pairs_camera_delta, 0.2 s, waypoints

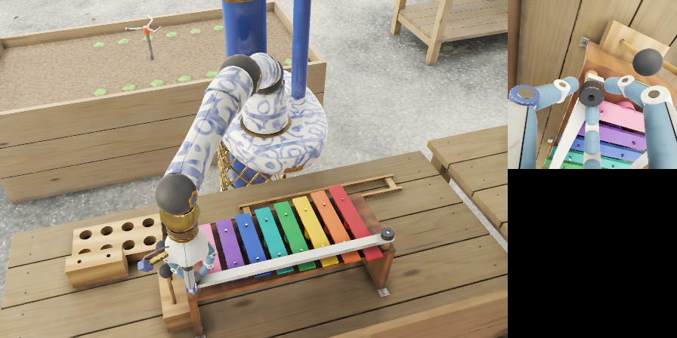R -131 231 970, 3 74 67, -12 -67 74, 35, tips 0 -26 147, 21 12 146, -22 12 146. Base. Camera 1040, -3 -74 -67

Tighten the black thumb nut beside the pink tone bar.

position x=+0 y=+0 z=+0 rotation rx=-0.1 ry=-1.5 rz=-1.3 grip=+4 thumb thumb_x=+0 thumb_y=-1 thumb_z=+0 index index_x=+2 index_y=+2 index_z=+0 middle middle_x=-3 middle_y=+2 middle_z=+0 | base forward=+0 left=+0 turn_left=+0.0
